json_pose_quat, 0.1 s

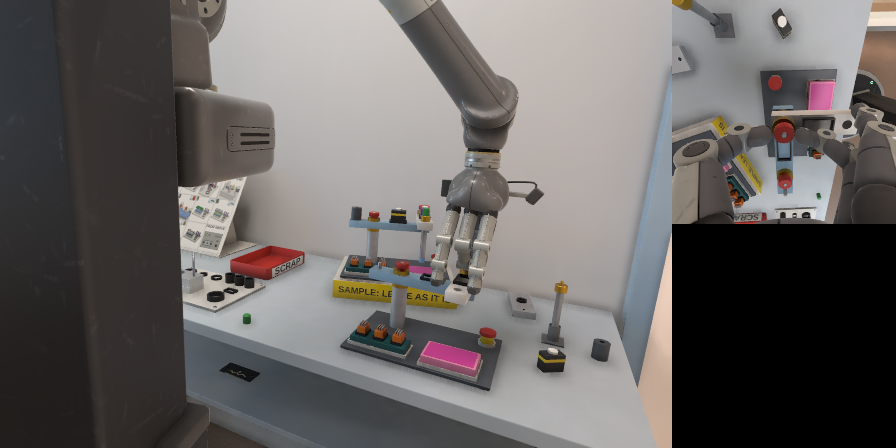R 426 -366 159, -3 0 -100, -95 31 3, 28, tips 0 -27 157, 30 96 176, 0 24 160, -30 95 176. Base. Camera -338 -290 385, 95 22 -21, 23 -97 4
{"arm": {"position": [0.426, -0.366, 0.159], "rotation": [0.010, 0.589, -0.808, -0.010], "gripper": 0.028, "thumb": [0.000, -0.027, 0.157], "index": [0.030, 0.096, 0.176], "middle": [0.000, 0.024, 0.160], "ring": [-0.030, 0.095, 0.176]}, "base": [0.000, 0.000, 0.000]}

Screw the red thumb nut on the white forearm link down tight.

{"arm": {"position": [0.426, -0.367, 0.159], "rotation": [0.011, 0.750, -0.661, -0.008], "index": [0.030, 0.102, 0.173], "middle": [0.000, 0.024, 0.159], "ring": [-0.030, 0.102, 0.173]}}
